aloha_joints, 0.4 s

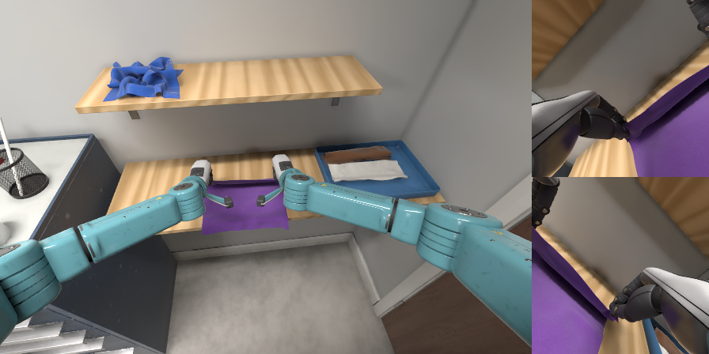R joints 54 21 -78 75 -9 -52 83, 625 -105 61, 41 0 -91, 91 1 41, 0, tips 15 42 125, 22 48 125, 8 49 127. L joints 55 21 -79 74 -8 -52 85, 628 109 60, 41 0 -91, -91 -1 -41, 0, tips 15 -45 125, 22 -54 126, 3 -48 125. Torso joints 378. Base. Camera 124 -9 613, 67 -8 -74, -12 -99 0
[0.959, 0.371, -1.378, 1.297, -0.141, -0.914, 1.482, 0.00, 0.015, -0.045, 0.125, 0.022, -0.054, 0.126, 0.003, -0.048, 0.125, 0.940, 0.371, -1.353, 1.314, -0.150, -0.909, 1.454, 0.00, 0.015, 0.042, 0.125, 0.022, 0.048, 0.125, 0.008, 0.049, 0.127, 0.378, 0.000, 0.000, 0.000]

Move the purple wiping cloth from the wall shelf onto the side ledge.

[0.909, 0.387, -1.381, 1.341, -0.180, -0.940, 1.504, 0.00, 0.018, -0.074, 0.112, 0.020, -0.034, 0.117, 0.005, -0.039, 0.120, 0.887, 0.396, -1.364, 1.373, -0.192, -0.942, 1.487, 0.00, 0.018, 0.070, 0.112, 0.019, 0.031, 0.117, 0.005, 0.038, 0.120, 0.378, 0.000, 0.000, 0.000]
